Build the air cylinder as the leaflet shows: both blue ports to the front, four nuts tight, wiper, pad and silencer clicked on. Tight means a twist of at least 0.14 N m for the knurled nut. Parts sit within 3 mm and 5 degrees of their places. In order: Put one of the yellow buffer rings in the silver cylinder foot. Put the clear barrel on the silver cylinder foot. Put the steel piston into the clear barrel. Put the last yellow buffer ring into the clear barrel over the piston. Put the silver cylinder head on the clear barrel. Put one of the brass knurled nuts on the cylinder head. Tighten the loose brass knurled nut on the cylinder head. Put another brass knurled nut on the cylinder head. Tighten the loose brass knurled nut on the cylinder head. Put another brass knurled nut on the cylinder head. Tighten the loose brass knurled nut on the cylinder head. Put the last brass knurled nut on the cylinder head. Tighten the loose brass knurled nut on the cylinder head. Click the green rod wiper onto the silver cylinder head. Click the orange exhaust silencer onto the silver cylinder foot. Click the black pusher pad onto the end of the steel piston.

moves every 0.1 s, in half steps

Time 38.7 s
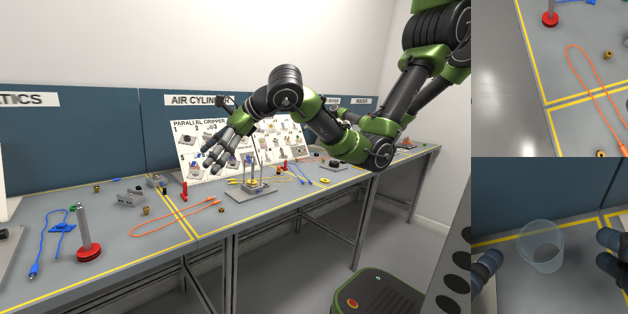C517 R625563625470572562590501543078t500452646i512547647m488547647e701532523 L482537374433572483476500597126t500575645i512426647m488426647e594537396

R494500500
hold
hold
hold
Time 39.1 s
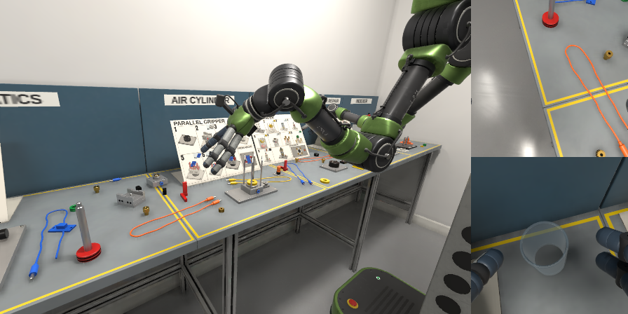C517 R624563625472573562591501541078t500452646i512547647m488547647e700532523 L482537374433572483476500597126t500575645i512426647m488426647e594537396

R492518502
R483536507499498498500
R481558514
R483566519
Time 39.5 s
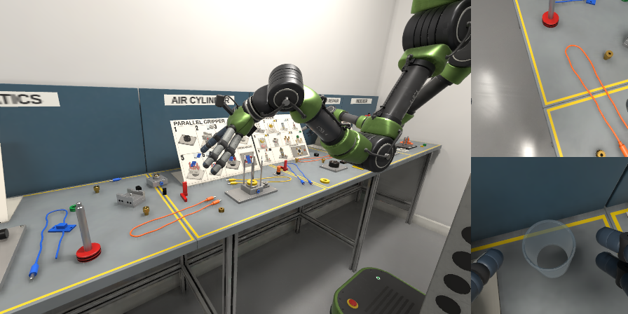C517 R622568626472573562591500541078t500452646i512547647m488547647e698530524 L482537374433572483476500597126t500575645i512426647m488426647e594537396

R489564520
R493552519
R497532511
hold
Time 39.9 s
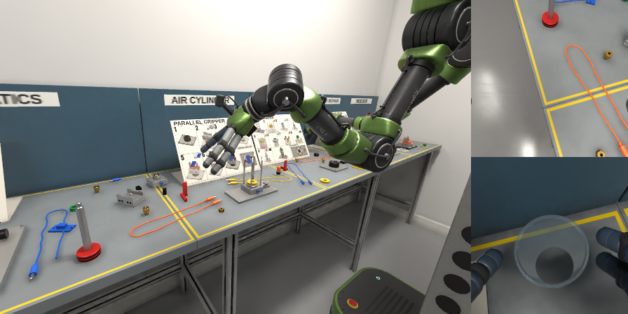C517 R620577629472573562591500542078t500452646i512547647m488547647e696527528 L482537374433572483476500597126t500575645i512426647m488426647e594537396

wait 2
R504500499
hold
Rt500504500i500496500m500497500
Rt500512500i500489500m500489500
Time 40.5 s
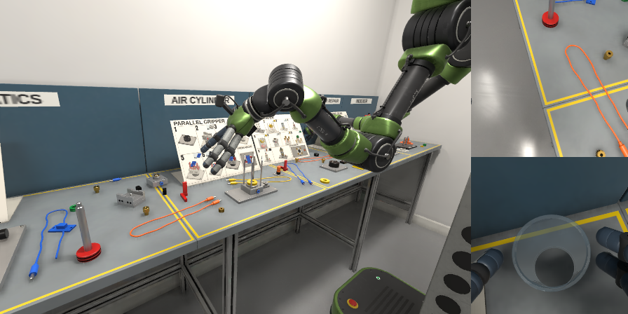C517 R620578629472573562591500542077t500453646i512546647m488547647e696527528 L482537374433572483476500597126t500575645i512426647m488426647e594537396

Ri500489500m500489500
Rt500512500i500488500m500489500
Rt500503500i500498500m500498500
Rt500510498i500493499m500492499
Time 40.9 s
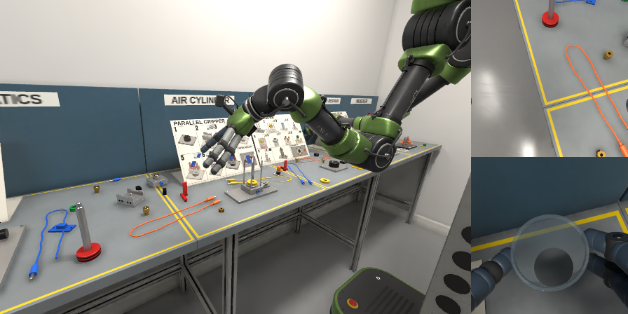C517 R620578629472573562591500542053t500465646i512534647m488535647e696527528 L482537374433572483476500597126t500575645i512426647m488426647e594537396

Rt500501500i500499500m500498500
Rt500509498i500492498m500492498
R502494499t500516496i500486497m500486497
R502478499t500521494i500483496m500483496
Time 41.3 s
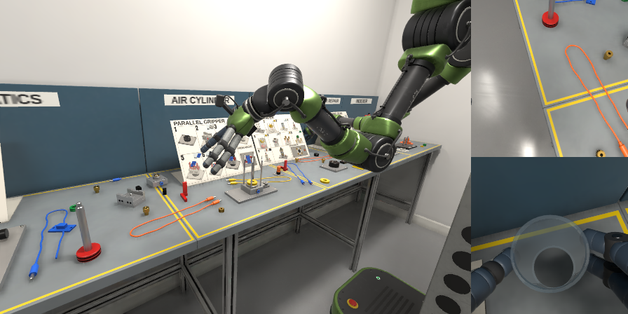C517 R620578629472573562591500542049t500467645i512533646m488534646e696527528 L482537374433572483476500597126t500575645i512426647m488426647e594537396

R502460499m500484497
R504450499t500519495
R504450499t500518496i500485497m500485497
R504464499t500517496
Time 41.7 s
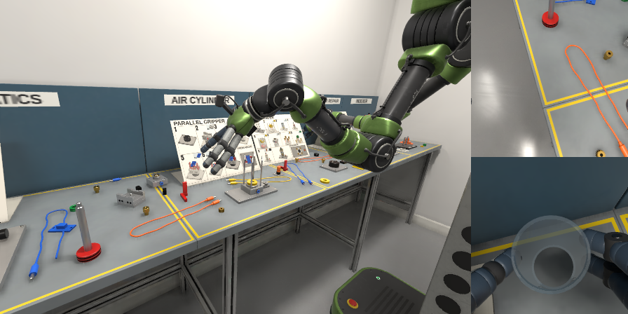C517 R620572629472573562591500542048t500468645i512533646m488534646e697527528 L482537374433572483476500597126t500575645i512426647m488426647e594537396

Ri500486497
Rt500516496m500486497
hold
hold
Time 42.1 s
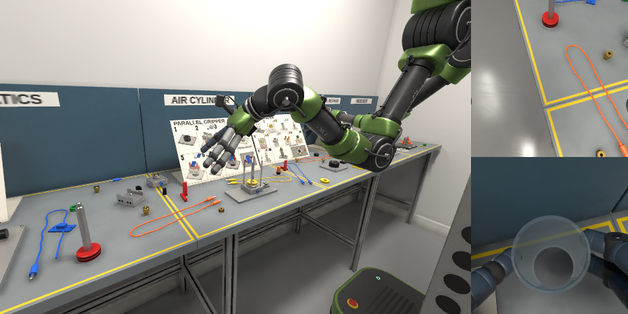C517 R620569629472573562591500542049t500468645i512533646m488534646e697527528 L482537374433572483476500597126t500575645i512426647m488426647e594537396

R503478487
R510460475501502502500
R540446464
R578444460500502500500
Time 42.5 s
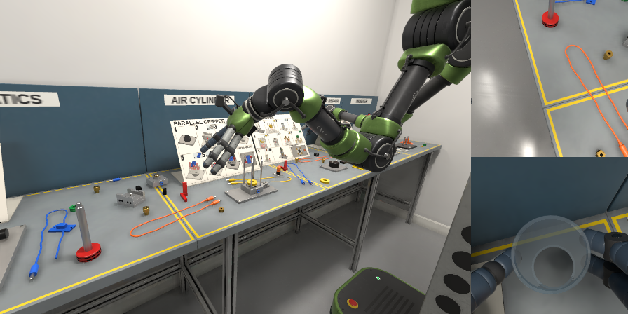C517 R622564625472573562591500541049t500468645i512533646m488534646e698530525 L482537374433572483476500597126t500575645i512426647m488426647e594537396

R612450461500504500500
R627458457
R620462440
R594464414
